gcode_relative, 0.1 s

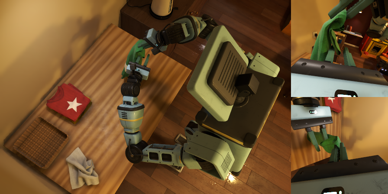R 565 -9 457, 62 22 -75, 71 26 66, 5. L 544 -21 377, 26 -97 -3, -97 -26 1, 27. Base. Camera 265 567 1412, 13 -36 -92, -82 -56 10

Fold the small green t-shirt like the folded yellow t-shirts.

T1 G91 G1 X0.0 Y0.0 Z0.0 A0.0 B0.0 C0.0 S2.6
T2 G91 G1 X0.8 Y0.3 Z0.2 A0.0 B0.0 C0.0 S20.6
